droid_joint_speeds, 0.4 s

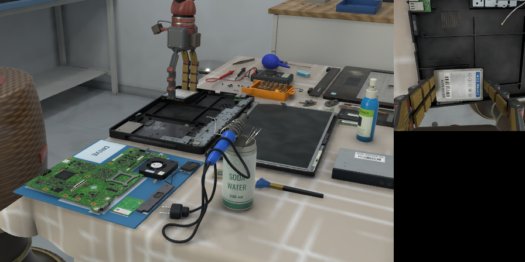R joints -22 13 45 82 -6 44 51, 544 186 32, -4 -9 -100, -42 -90 10, 100. Torso joints 91. Base. Camera 566 -1116 457, 2 92 -39, 100 -2 1

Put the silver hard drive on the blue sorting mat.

[0.00, -0.06, -0.04, 0.02, 0.01, 0.08, -0.01, 0.29, 0.000, 0.000, 0.000, 0.000]
